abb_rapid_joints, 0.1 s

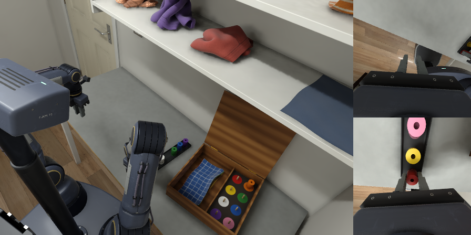R joints -42 38 -9 123 -21 33 61, 319 -30 837, 1 0 -100, -13 -99 0, 28. L joints -10 -1 -15 104 -21 76 0, 361 318 1042, 0 0 -100, 0 -100 0, 23. Torso joints 473. Base. Camera -142 -393 1835, 65 28 -70, 48 -87 10
T_ROB_R: MoveAbsJ [-41.7,37.6,-9.0,123.1,-21.4,32.7,61.0], vmax, fine, tool0;
T_ROB_R: g_MoveTo 28.4;
T_ROB_L: MoveAbsJ [-10.1,-0.5,-14.9,103.7,-20.7,75.9,0.0], vmax, fine, tool0;
T_ROB_L: g_MoveTo 22.9;
Set_torso [472.6];
Set_base [0.0,0.0,0.0];

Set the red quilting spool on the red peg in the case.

T_ROB_R: MoveAbsJ [-41.7,37.3,-9.0,123.1,-21.4,33.0,60.9], vmax, fine, tool0;
T_ROB_R: g_MoveTo 23.7;
Set_base [0.0,0.1,0.0];
